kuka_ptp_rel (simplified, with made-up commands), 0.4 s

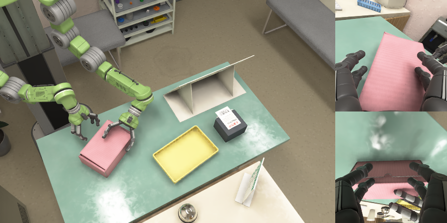R joints -38 -8 51 77 42 -128 -34, 463 86 950, 27 14 -95, -44 90 0, 73, tips 18 -44 147, 18 45 147, -18 44 147, -18 -45 146. L joints 23 -5 59 34 99 -106 52, 585 167 945, 38 -82 -43, -80 -52 31, 104, tips 19 60 147, 18 -60 147, -18 -61 146, -18 62 146. Torso joints 754. Base. Camera 1248 -12 2266, -44 30 -85, 53 85 3

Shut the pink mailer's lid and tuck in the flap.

R: PTP_REL {A1 -0.09, A2 -0.48, A3 0.62, A4 0.28, A5 0.44, A6 -0.72, A7 0.52}
R: GRIP(73.2)
L: PTP_REL {A1 0.31, A2 -0.58, A3 -1.14, A4 1.67, A5 0.06, A6 -0.47, A7 -6.64}
L: GRIP(103.6)
